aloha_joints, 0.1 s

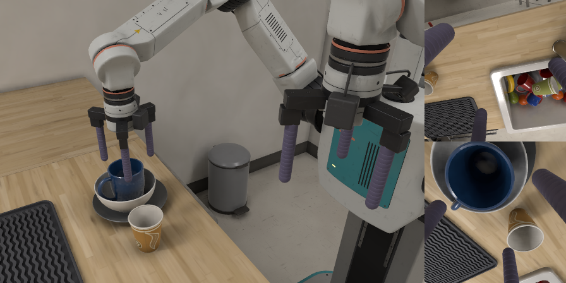R joints 154 26 21 93 122 86 77, 609 -270 159, 0 0 -100, -99 -17 0, 107. L joints 159 38 58 98 6 -126 94, 461 171 343, 0 0 -100, 0 100 0, 116. Torso joints 666. Camera 831 442 652, -46 -72 -52, -85 53 1
[2.774, 0.661, 1.016, 1.706, 0.110, -2.206, 1.648, 1.00, 2.692, 0.448, 0.370, 1.618, 2.127, 1.498, 1.341, 0.92, 0.666]

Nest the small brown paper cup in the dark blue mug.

[2.774, 0.661, 1.016, 1.706, 0.110, -2.206, 1.648, 1.00, 2.660, 0.391, 0.431, 1.605, 2.155, 1.491, 1.405, 0.58, 0.666]
